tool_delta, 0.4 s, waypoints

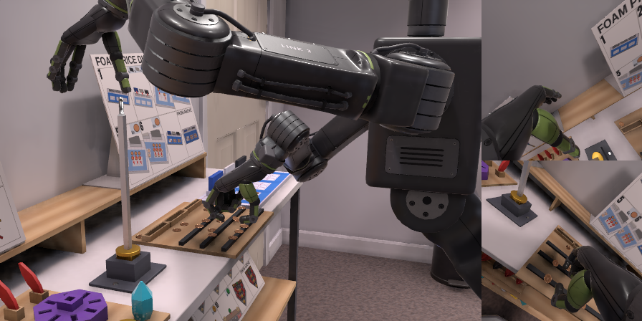R -15 356 975, -2 100 0, -96 -2 27, 17, tips 17 24 106, 17 70 108, 6 43 74, -10 41 66, -21 39 59. L -253 71 889, 0 100 0, 95 0 -31, 96, tips 15 12 123, 21 -106 124, 4 -106 125, -13 -107 122, -28 -104 102. Base. Camera 395, 0 22 97, 100 -1 0

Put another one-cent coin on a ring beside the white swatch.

R517495522500500508501t500500500i500500500m499500500r500500500l500500499 L501500500500500500500 B500500500
